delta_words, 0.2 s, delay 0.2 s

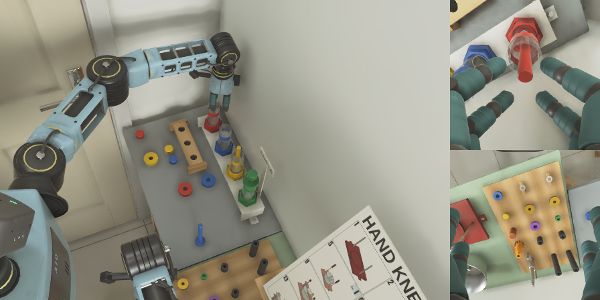R -98 1026 270, 0 100 0, -8 0 100, 112, tips 19 -66 131, 19 66 131, -19 66 131, -19 -66 131. L 45 1134 852, 0 100 0, 13 0 99, 29, tips 19 21 131, 19 -24 131, -19 -19 131, -19 19 131. Base. Camera 1308, 4 85 52, 100 -5 0

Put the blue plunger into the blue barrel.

R right 0i500500500m500500500 L left 3 up 52 near 28 ccw 1 close 3t500500501i500503500m500498500r500502500 B500500500
